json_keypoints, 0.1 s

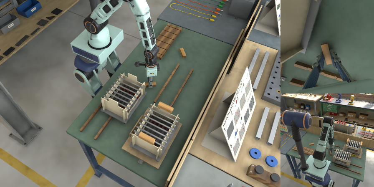R 394 -5 25, 1 0 -100, -59 81 -1, 23. Base. Camera 797 -844 1231, -28 50 -82, 87 49 0
{"arm": {"points": [392.8, -4.9, 145.2, 406.4, -23.0, 25.3, 380.8, 12.1, 25.0]}, "base": [0.0, 0.0, 0.000]}

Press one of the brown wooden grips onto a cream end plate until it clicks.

{"arm": {"points": [392.4, -4.8, 145.0, 399.1, -13.3, 25.1, 387.3, 2.9, 25.0]}, "base": [-0.1, 0.0, 0.000]}
